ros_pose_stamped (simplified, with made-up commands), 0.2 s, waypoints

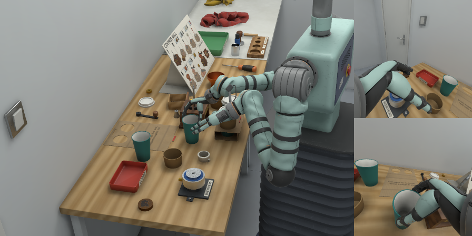R 490 27 110, 14 48 -87, 96 -28 0, 74, tips 13 -4 104, 18 82 105, 3 83 105. L 355 199 222, 78 -10 -62, -16 -99 -5, 81, tips 13 10 103, 18 -89 104, 3 -89 105. Base. Camera -322 1490 1182, 44 -72 -54, -87 -48 -6
right_pose: {position: {x: 0.4901, y: 0.0268, z: 0.1104}, orientation: {x: -0.772, y: -0.581, z: -0.207, w: 0.157}}
right_gripper: {position: 0.0738}
right_thumb: {thumb_x: 0.0129, thumb_y: -0.0036, thumb_z: 0.1043}
right_index: {index_x: 0.0177, index_y: 0.0822, index_z: 0.1053}
right_middle: {middle_x: 0.0035, middle_y: 0.0833, middle_z: 0.1052}
left_pose: {position: {x: 0.3546, y: 0.1991, z: 0.2218}, orientation: {x: 0.897, y: -0.083, z: 0.434, w: 0.014}}
left_gripper: {position: 0.0806}
left_thumb: {thumb_x: 0.0127, thumb_y: 0.0103, thumb_z: 0.1033}
left_index: {index_x: 0.0178, index_y: -0.0890, index_z: 0.1043}
left_middle: {middle_x: 0.0034, middle_y: -0.0895, middle_z: 0.1053}
base: {forward: 0.0000, left: 0.0000, turn_left: 0.000}

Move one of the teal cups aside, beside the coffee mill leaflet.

right_pose: {position: {x: 0.4902, y: 0.0267, z: 0.1104}, orientation: {x: -0.772, y: -0.581, z: -0.207, w: 0.157}}
right_gripper: {position: 0.0648}
right_thumb: {thumb_x: 0.0129, thumb_y: 0.0042, thumb_z: 0.1053}
right_index: {index_x: 0.0177, index_y: 0.0764, index_z: 0.1063}
right_middle: {middle_x: 0.0035, middle_y: 0.0795, middle_z: 0.1052}
left_pose: {position: {x: 0.3547, y: 0.1990, z: 0.2216}, orientation: {x: 0.897, y: -0.083, z: 0.434, w: 0.014}}
